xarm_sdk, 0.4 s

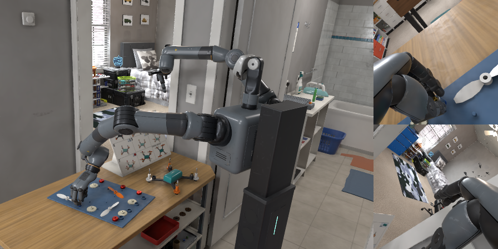R 685 -26 470, 24 -36 -90, 86 -36 37, 96, tips 17 -13 122, 29 106 123, 6 107 125, -18 107 121. L 469 559 35, 2 1 -100, 37 -93 -1, 8, tips 17 -34 124, 24 -58 125, 6 -60 125, -13 -40 67. Base. Camera -689 1024 828, 70 -64 -32, -65 -75 8
right.set_servo_cartesian([685.3, -26.3, 470.1, 157.8, 12.7, 62.4])
right.set_gripper_position(850)
right.move_thumb(16.9, -12.7, 121.9)
right.move_index(29.1, 106.0, 123.5)
right.move_middle(5.6, 107.0, 124.6)
right.move_ring(-18.0, 106.8, 121.1)
left.set_servo_cartesian([469.1, 559.0, 35.1, -179.6, -1.2, 22.0])
left.set_gripper_position(73)
left.move_thumb(16.6, -34.0, 124.0)
left.move_index(24.4, -57.8, 125.3)
left.move_middle(5.6, -59.8, 124.6)
left.move_ring(-13.1, -40.3, 66.7)
base.move(0.0, 0.0, 0.0)

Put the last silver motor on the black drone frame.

right.set_servo_cartesian([685.2, -26.5, 469.9, 157.8, 12.7, 62.4])
right.move_thumb(16.8, -12.7, 121.9)
right.move_index(29.1, 105.9, 123.5)
left.set_gripper_position(0)
left.move_thumb(17.4, -43.9, 121.4)
left.move_index(24.3, -52.0, 123.8)
left.move_middle(5.6, -55.7, 123.1)
left.move_ring(-13.1, -40.3, 63.7)
